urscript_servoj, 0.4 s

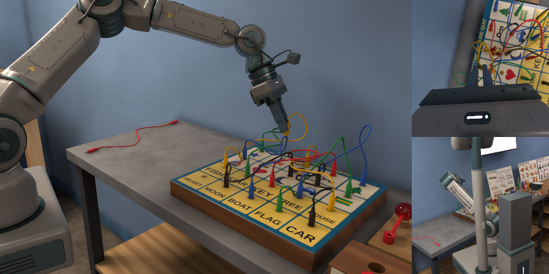R joints -28 50 -60 81 30 50 31, 694 -143 948, 24 -38 -89, -85 -52 0, 10. Torso joints 437. Base. Camera 96 -759 1222, 48 81 -34, 86 -51 0
servoj([-0.4951, 0.8697, -1.0455, 1.4101, 0.5170, 0.8753, 0.5417])
rq_move(233)
set_torso([0.437])
set_base([0.000, 0.000, 0.0000])

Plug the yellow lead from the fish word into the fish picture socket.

servoj([-0.5755, 0.9095, -1.0541, 1.5553, 0.5171, 0.6431, 0.5473])
rq_move(254)
set_base([0.000, 0.000, 0.0004])
